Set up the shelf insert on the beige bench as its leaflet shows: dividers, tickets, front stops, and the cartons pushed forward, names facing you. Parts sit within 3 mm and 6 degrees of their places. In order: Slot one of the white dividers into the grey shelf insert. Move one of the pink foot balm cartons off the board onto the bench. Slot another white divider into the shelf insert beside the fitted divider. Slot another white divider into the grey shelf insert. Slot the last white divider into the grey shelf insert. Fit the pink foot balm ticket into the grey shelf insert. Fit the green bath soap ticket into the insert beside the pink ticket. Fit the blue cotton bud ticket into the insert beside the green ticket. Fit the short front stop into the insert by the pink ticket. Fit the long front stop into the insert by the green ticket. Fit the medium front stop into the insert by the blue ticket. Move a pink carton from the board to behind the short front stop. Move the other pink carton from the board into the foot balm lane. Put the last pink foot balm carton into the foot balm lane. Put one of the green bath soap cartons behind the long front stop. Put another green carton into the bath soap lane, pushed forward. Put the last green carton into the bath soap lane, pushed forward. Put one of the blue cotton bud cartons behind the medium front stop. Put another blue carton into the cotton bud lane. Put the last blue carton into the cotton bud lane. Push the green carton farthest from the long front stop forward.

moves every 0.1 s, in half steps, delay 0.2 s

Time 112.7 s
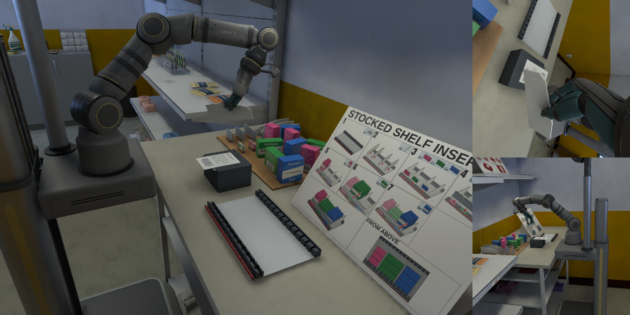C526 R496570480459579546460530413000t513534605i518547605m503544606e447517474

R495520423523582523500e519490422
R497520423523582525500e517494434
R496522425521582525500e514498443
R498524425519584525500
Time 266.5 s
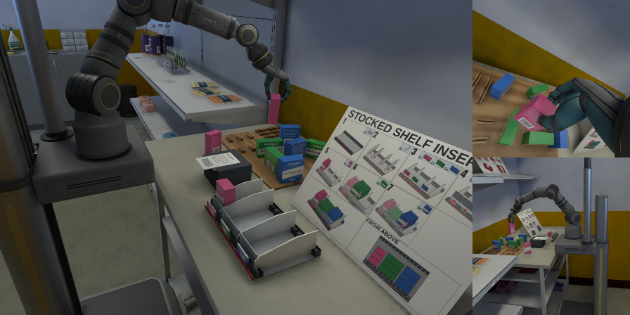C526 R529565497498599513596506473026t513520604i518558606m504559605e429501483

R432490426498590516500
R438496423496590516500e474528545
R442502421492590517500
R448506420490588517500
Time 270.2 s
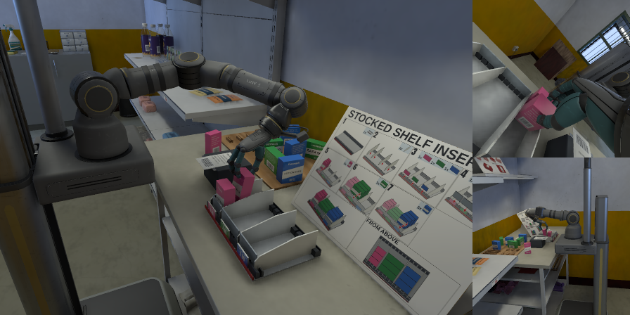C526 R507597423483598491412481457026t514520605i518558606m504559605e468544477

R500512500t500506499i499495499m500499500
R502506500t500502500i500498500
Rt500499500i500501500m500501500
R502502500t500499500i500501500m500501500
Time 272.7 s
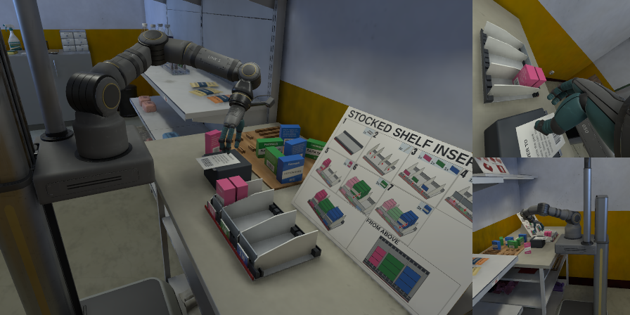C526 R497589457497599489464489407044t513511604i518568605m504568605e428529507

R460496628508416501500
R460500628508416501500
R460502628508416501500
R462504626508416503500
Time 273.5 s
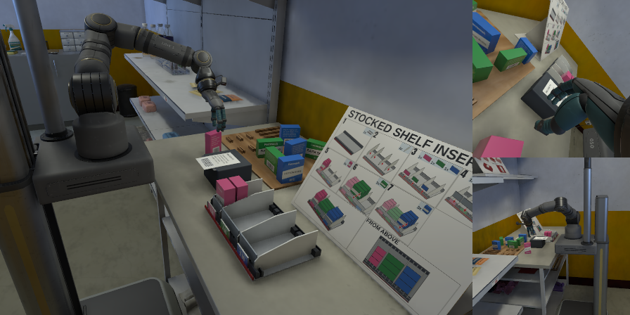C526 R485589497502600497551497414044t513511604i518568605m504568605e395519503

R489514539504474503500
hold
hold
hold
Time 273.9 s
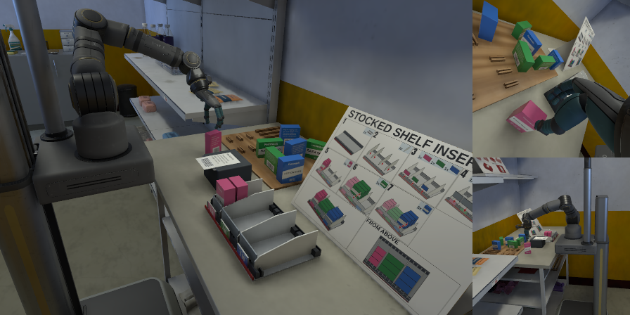C526 R482593508500600500571500429044t513511604i518568605m504568605e392518501

hold
hold
hold
R505500497
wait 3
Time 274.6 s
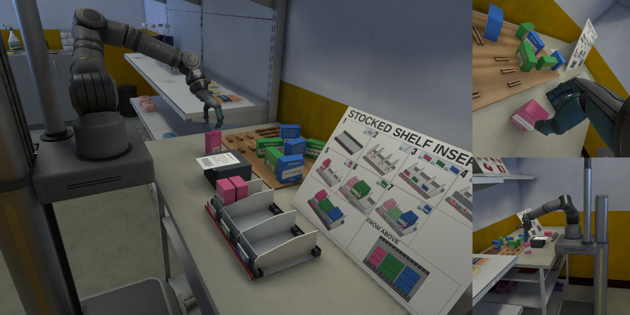C526 R482593508500600500571500430044t513511604i518568605m504568605e392518501

hold
R503520496
R503540494
R503550494
R503546496t500504500i499497500m500497500
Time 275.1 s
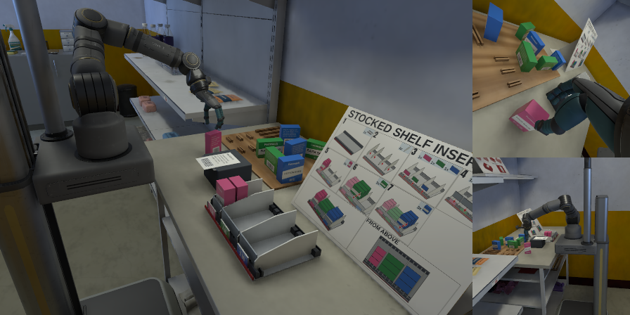C526 R482596508500600500571500430044t513511604i518568605m504568605e392519502

R502534498t500506500i499495500m500495500
R502522498
Rt500505500i500496500m500495500
Rt500504500i500496500m500495500
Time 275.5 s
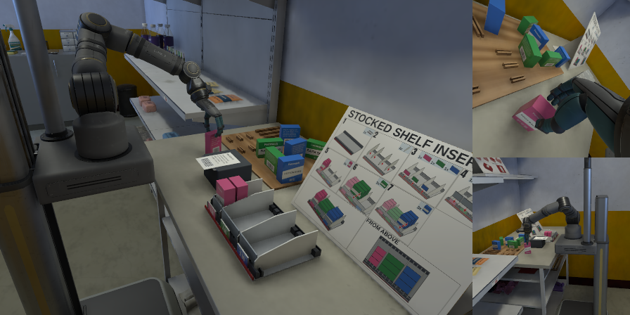C526 R482602508500600500571500430035t513516604i517563605m504563605e393521504

Rt500504500i500496500m500495500
Rt500504500m500495500
Rt500501500i500496500m500499500
Rt500499500
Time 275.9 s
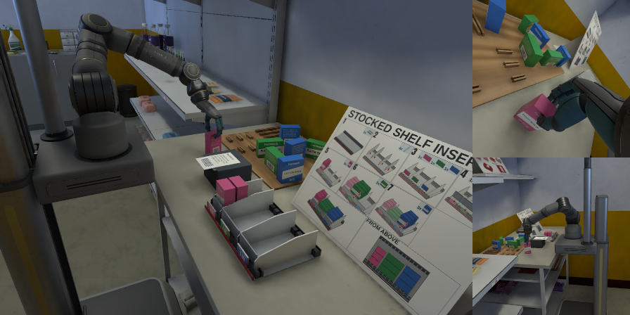C526 R482602508500600500571500430028t513519605i517560605m504559606e394521504

Rt500501500i500501501m500499500
Rt500506499i501500500m500498499
R502496498t501510498i500497499m500496499
R502488498
R503474496i500495499
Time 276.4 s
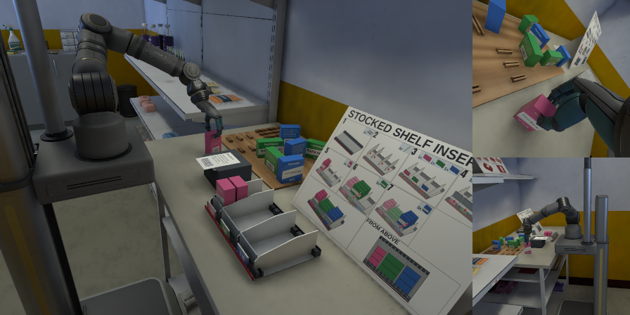C526 R482602508500600500571500430027t513519605i518559605m504559605e394521504

R508450489500496502500m500495499
R514426474499490506500
R529408448496476514500t500508499
R543400419497466522500
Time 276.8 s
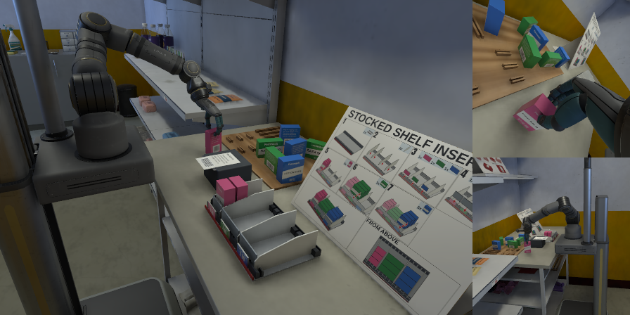C526 R482598507500600500572500430026t513520604i518559605m504558605e393518501

R555406395496454530500
R563414378498448532500
R567426366500442532500
R570436358504440531500
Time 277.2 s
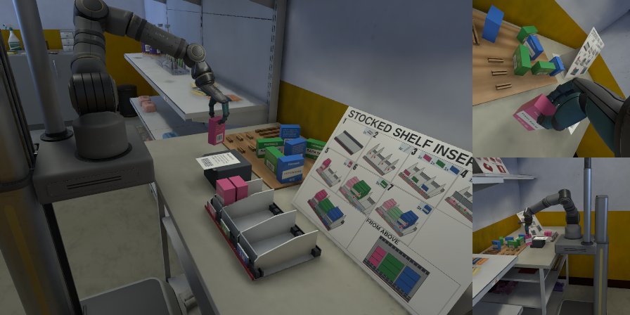C526 R488583496489599498583508444026t513520605i518558605m504558606e401503490

R571446354507438525500
R569454350509438521500
R565464353512438514500e565468380
R562472357513440506500e558486415
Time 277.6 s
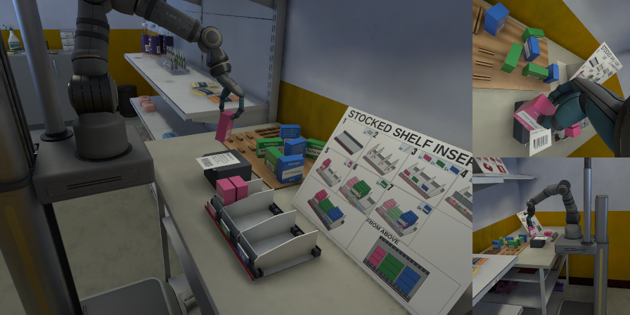C526 R498573474474596493593523473026t513520605i518558605m504558606e415491470

R558484357516440498500e555500453
R557496352515438492500
R553518350516438488500
R546542355514440484500
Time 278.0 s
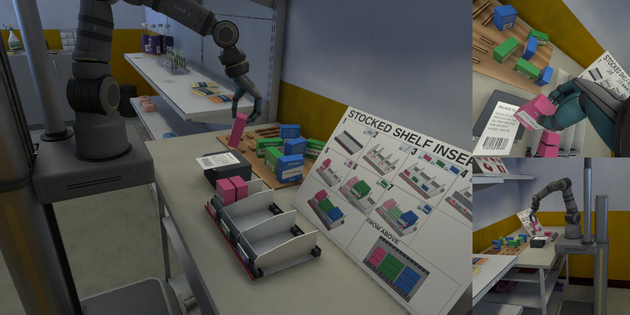C526 R507569453472596492596529506026t513520605i518558605m503558606e424490459

R529568377512452484500
R513584407508466487500
R500574441503480490500
R496548471
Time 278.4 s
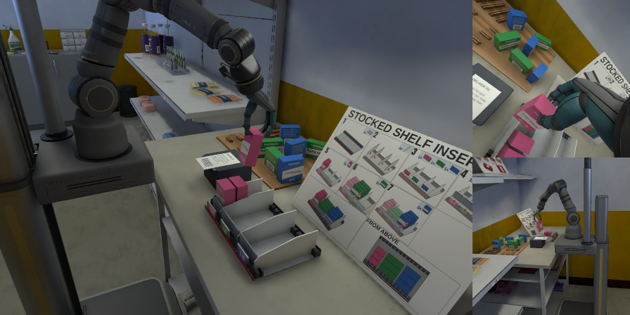C526 R514575432481598492591520536026t513520605i518558605m503558606e438494456

hold
hold
R500502498
hold
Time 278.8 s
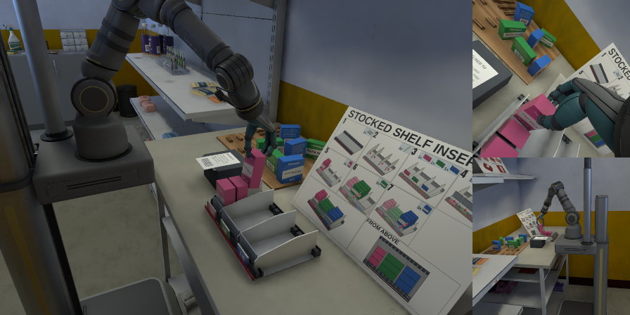C526 R514583427485598492589517542026t513520605i518558605m503558606e441496454

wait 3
R500498502
hold
R499498504
hold
Rt499509498i499497499
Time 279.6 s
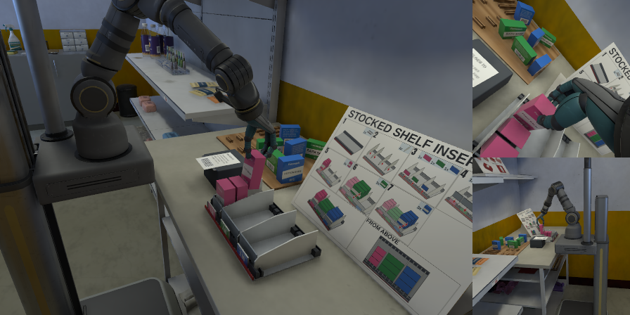C526 R514583427485598492589517542026t513520605i518558605m503558606e441496454

R500500500
hold
hold
R502506500498496502500
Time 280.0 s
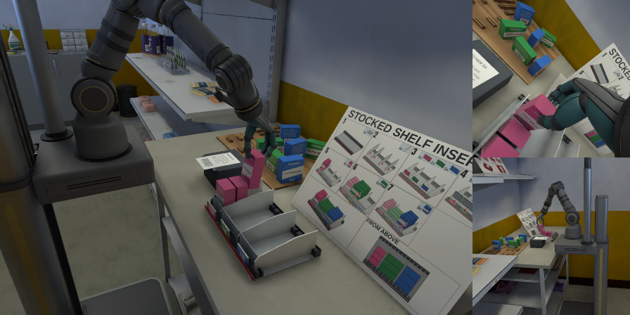C526 R514583427485598492589517542026t513520605i517559605m503558606e441496454

R504514501498494502500
R506526501496494501500
R504536501498496500500
R502548500
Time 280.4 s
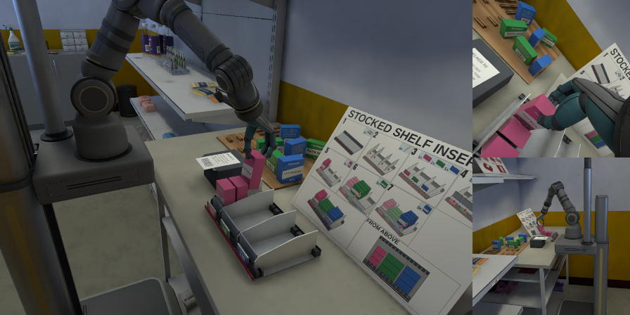C526 R514584427484598491588518543026t513520605i517559605m503558606e442497454

R500556500
R500560500
R500560500e534522503
R500550500
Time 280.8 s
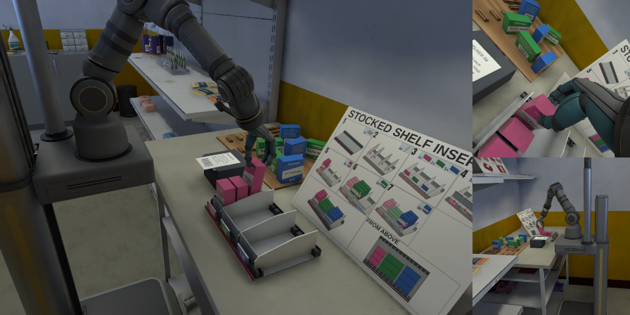C526 R514591427484598490588518544026t513520605i517559605m503558606e446499454

R500536500
R498520500
R494508497
R492502497
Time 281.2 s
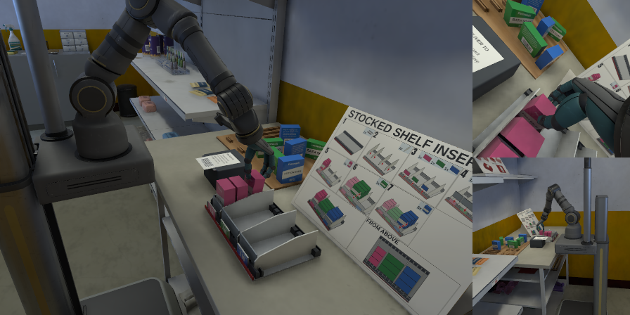C526 R514599427484598490588518544026t513520605i517559605m503558606e450501454

R491500495
R494500497
R498500500
R502502500
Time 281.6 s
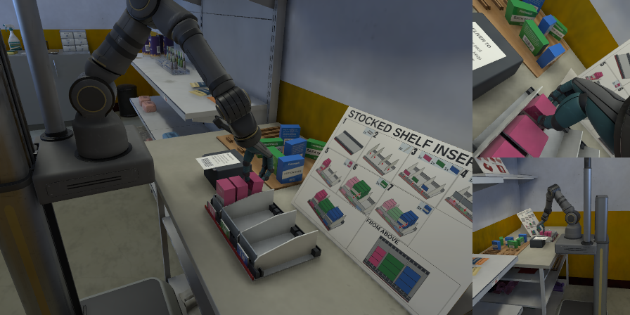C526 R513600426485598490588518544026t513520605i517559605m503558606e449501454

R502504500t500506499i500498500m500496499
R502504500t500502500i500499500m500499500
R504502501t500499500i500501500m500501500
Rt500499500i500501500m500502500
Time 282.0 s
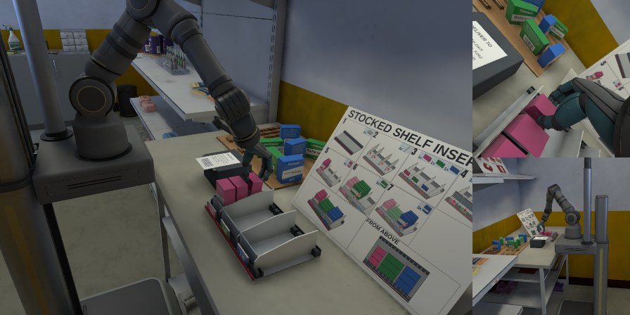C526 R513600426485598490588518544027t513519605i517559605m503558606e450501454

R502502500t500498500i500502500m500502500
Rt500498500i500503500m500503500
Rt500497500i500503500
Ri500501500m500503500
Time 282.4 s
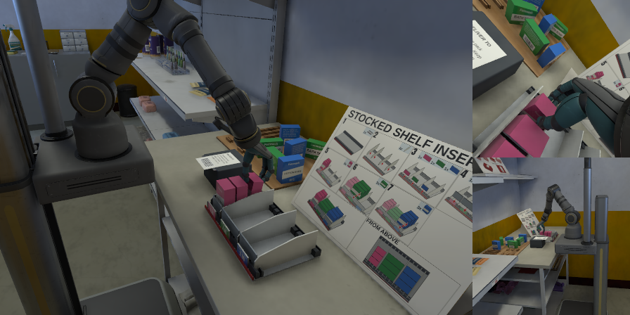C526 R513600426484598490588518544030t513517605i517561605m503560606e450501454

Ri500499500
hold
hold
R502496500
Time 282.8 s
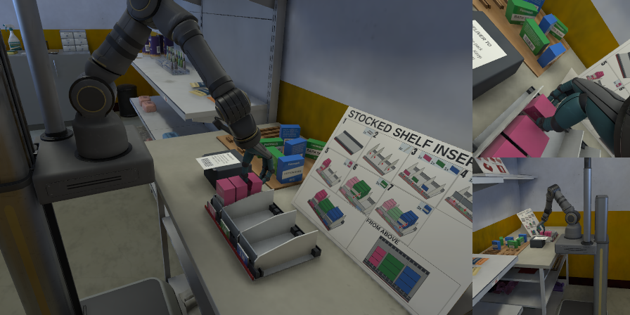C526 R513600426484598490588518544034t513515605i517561605m503563606e450501454

R502490500t500499500
R500482500i500501500m500501500
R498476500
R505466519502500498500
R520460547503502496500
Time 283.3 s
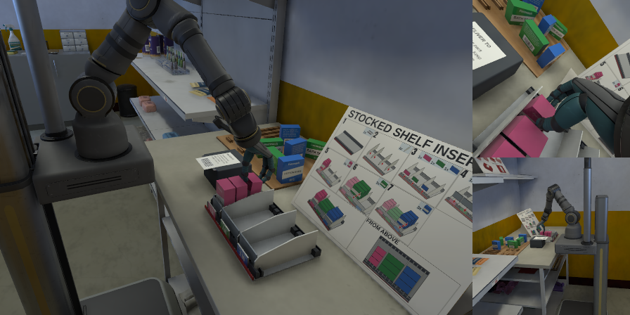C526 R513599426485598490588518544035t513515605i517561605m503564606e449501454

R536460588505504493500t500495499i500506500m500505499
R549468624508506489500
R558480647508506487500t500496500
R565490660508508485500
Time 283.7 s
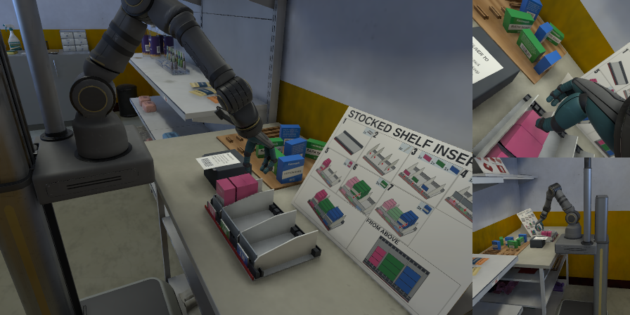C526 R516593434487599492589516544040t512513604i517564605m503566605e445498457

R566502665508508485500
R566510665508508485500i501501500e510524558
R558524649508506487500e519532555
R549536628508506489500e523536550
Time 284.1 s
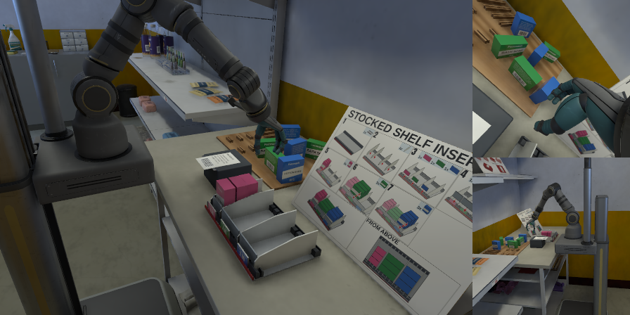C526 R526592458494600496591507540046t512510605i517568605m503569605e445500464

R534534590505504491500
R519524551
hold
R503504505
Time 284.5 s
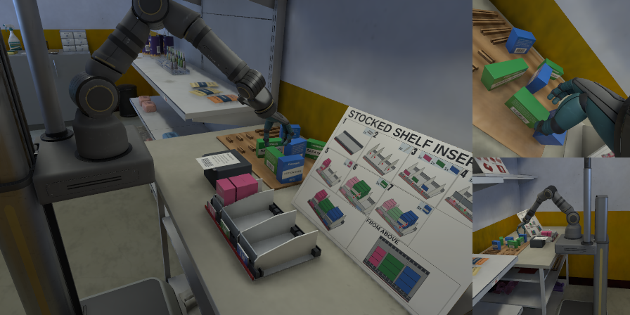C526 R534597478499600500593501538046t512510605i518568605m503569605e448504471

hold
hold
R500520500500504500500
R498538500500506500500
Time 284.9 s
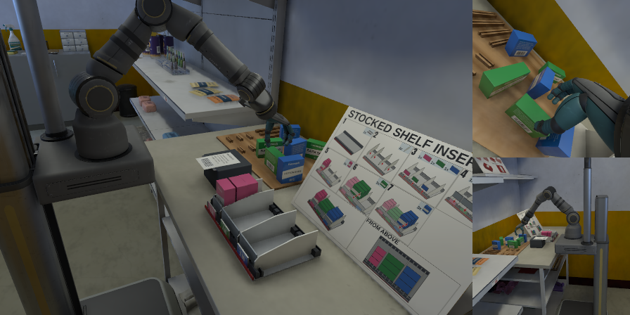C526 R535598479500600500593500538046t512510605i518568605m503569605e448505471

R498548500
R498546498500504502500t500503500i500497500m500498500
R500534498t500505500i500495500m500495500
R500522500
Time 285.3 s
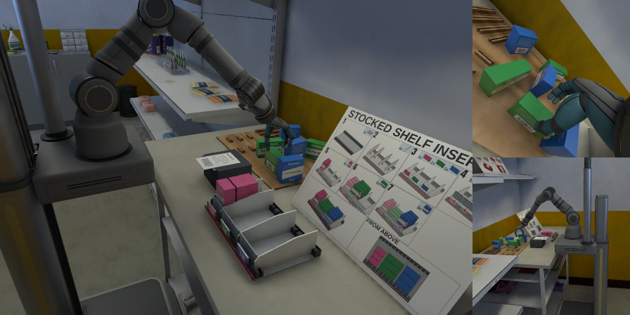C526 R534603479500600500594500535046t512510605i518568605m503569605e451507471

Rt500505500i500495500m500495500
Rt500504500i500496500m500495500
Rt500504499i500496500
Rt500505499i500496500m500496500
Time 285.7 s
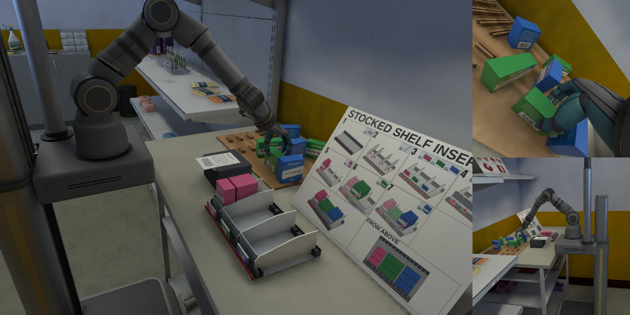C526 R534606479499600500594501535034t513516605i518562605m503563605e452508471

Rt500504500i500496500m500495500
Rt500499500i499500500m500501500
Rt500503500i499498500m500499500
Rt501508498i500496499m500499499
R500496498
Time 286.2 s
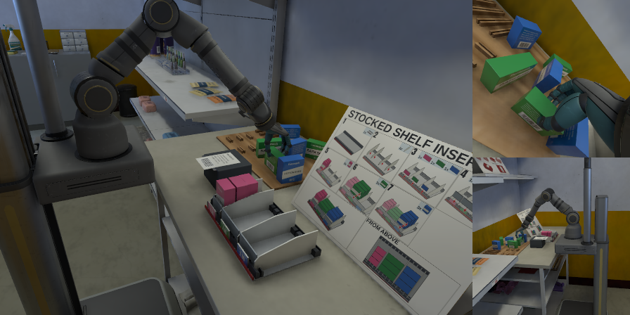C526 R534606479499600500594501535030t513517605i518560605m503560605e452508471

R500486498t501508498i500494499m500496499
R500472498
R500444498500502498500t500507499
R499414496500504498500
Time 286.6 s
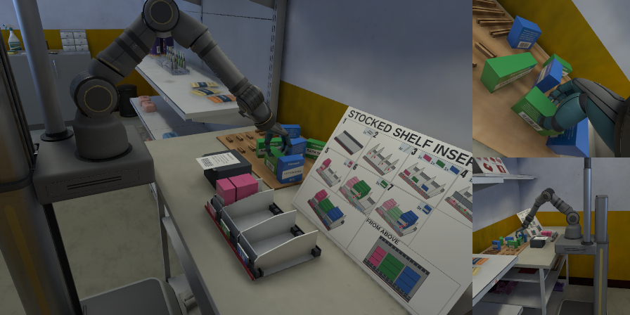C526 R534606479499600500594501535028t513519604i518560605m503560605e451507471

R497380490500510500500
R493356481500520500500
R488342468500536502500e414458520
R482342453500552500500e411466528
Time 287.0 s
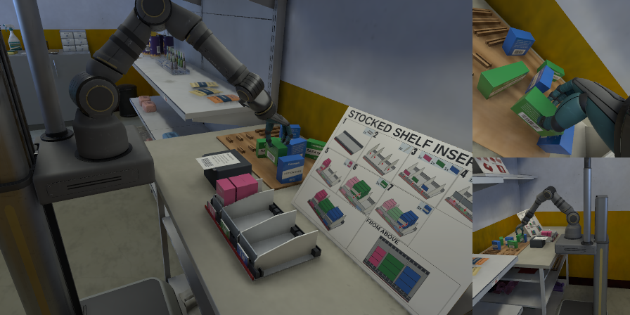C526 R534593478500600500595500532028t513518604i518559605m503559605e443502471

R476358438500568502500e418482541
R474378428500578500500e430498553
R473406421500586500500e448518568
R473426420500588500500
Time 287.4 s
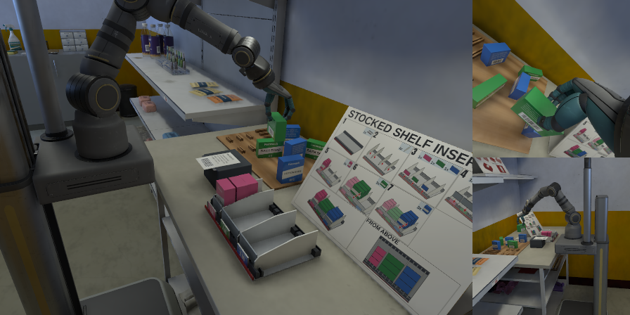C526 R531570471500600500600500507028t513518604i518559605m503559605e431497476

R473448421500590500500
R473462421500590500500
R471476421498590500500
R471488419498590500500
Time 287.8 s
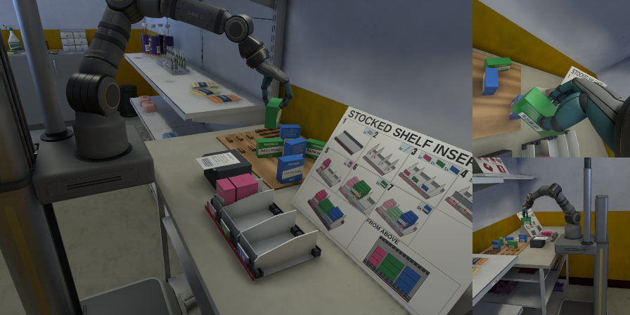C526 R527559459500600502592501461028t513518604i518559605m503559605e427503487

R471498419498590500500
R473506420500590500500
R473512420500588502500
R473516420500588502500e567562513
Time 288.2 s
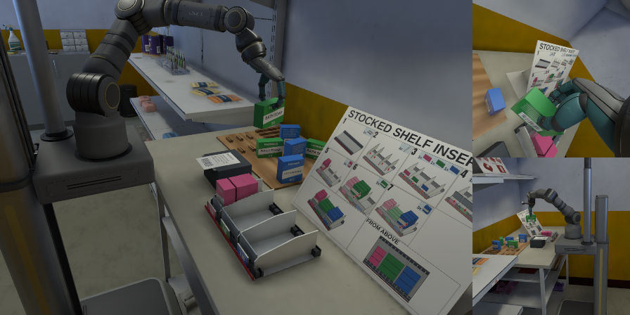C526 R522557447500600501564501423028t513518604i518559605m503559605e431512495

R471522419500588502500
R471526421500588502500
R471532421500588500500
R473536420500588500500
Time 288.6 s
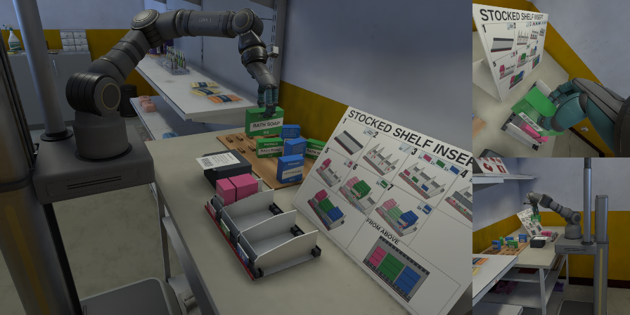C526 R518559435501600502522501403028t513518604i518559605m503559605e442521496

R473540420500588500500
R471542419500588502500
R471546419500588502500
R471550421500588502500e574546433
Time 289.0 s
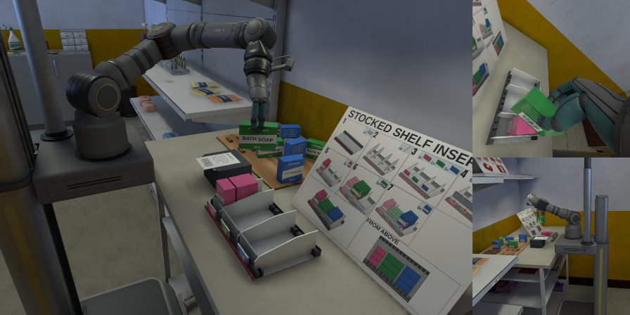C526 R513565423501600501475502403028t513518604i518559605m503559605e453527491

R471556421500588500500e571546425
R471562421500586500500e566546418
R472568423500582500500e558542413
R473570432500574500500e550542418
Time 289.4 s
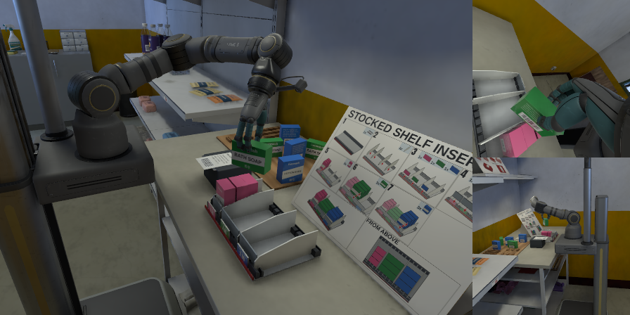C526 R509573411501600501434501425028t513518604i518559605m503559605e465534480

R483554451500554500500t500508499m500498500
R490532472
hold
R498502498
